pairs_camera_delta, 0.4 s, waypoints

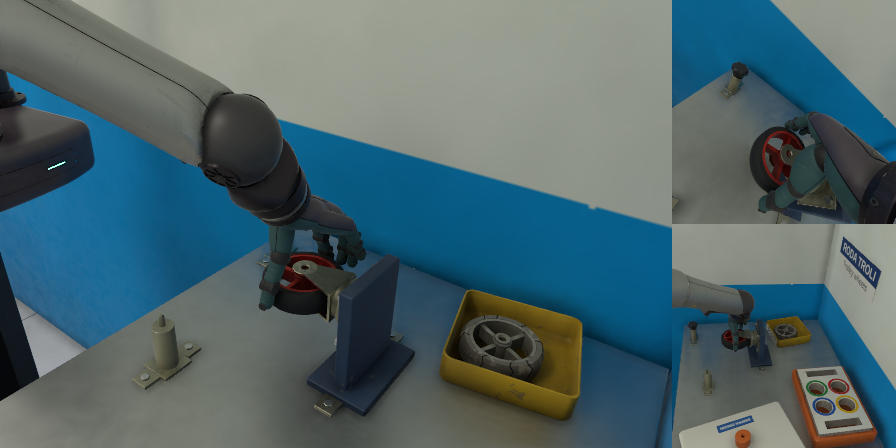R -39 64 627, -4 87 48, 58 -37 73, 96, tips 16 -18 119, 21 108 123, 4 112 122, -13 111 119, -28 106 101. Base. Camera 1286, 5 -87 -48

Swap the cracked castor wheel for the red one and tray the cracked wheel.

position x=+2 y=-43 z=-23 grip=-1 thumb thumb_x=-1 thumb_y=+1 thumb_z=+1 index index_x=+0 index_y=+4 index_z=-2 middle middle_x=+0 middle_y=+0 middle_z=+0 ring ring_x=+0 ring_y=+0 ring_z=+0 little little_x=-1 little_y=+3 little_z=-2 | base forward=+0 left=+0 turn_left=+0.0
